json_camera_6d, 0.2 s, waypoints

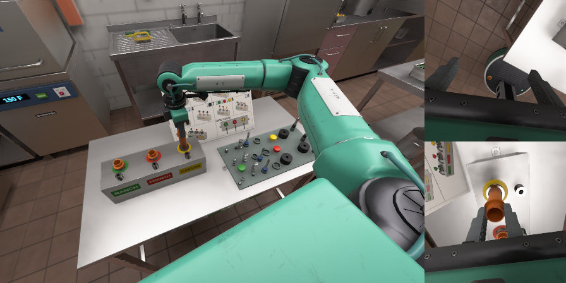R -115 -38 625, -1 66 75, 38 70 -61, 26. L -529 178 341, 0 67 75, 74 -50 45, 110. Base. Head -27 48. Camera 650, 0 -66 -75
{"right": {"position": [-0.115, -0.038, 0.625], "rotation": [0.923, -0.285, 0.257, 0.384, 0.696, -0.607], "gripper": 0.026}, "left": {"position": [-0.529, 0.178, 0.341], "rotation": [-0.671, -0.553, 0.494, 0.741, -0.501, 0.446], "gripper": 0.110}, "base": [0.000, 0.000, 0.000], "head": [-0.474, 0.843]}

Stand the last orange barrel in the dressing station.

{"right": {"position": [-0.116, -0.024, 0.641], "rotation": [0.923, -0.285, 0.257, 0.384, 0.697, -0.606], "gripper": 0.022}, "left": {"position": [-0.529, 0.178, 0.341], "rotation": [-0.671, -0.554, 0.493, 0.741, -0.501, 0.447], "gripper": 0.110}, "base": [0.000, 0.000, 0.000], "head": [-0.472, 0.843]}
